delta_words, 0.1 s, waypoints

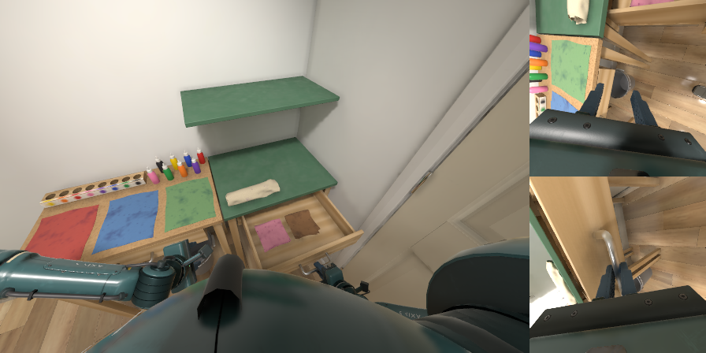R 202 715 226, -26 64 72, 23 77 -60, 12. L -218 556 215, -3 81 59, 28 57 -77, 49. Base. Head -10 45. Camera 1437, 0 71 71, 100 0 0

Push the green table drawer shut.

R left 8 up 1 away 24 tipaway 0 close 11 L right 0 close 1 B500500500 E500495
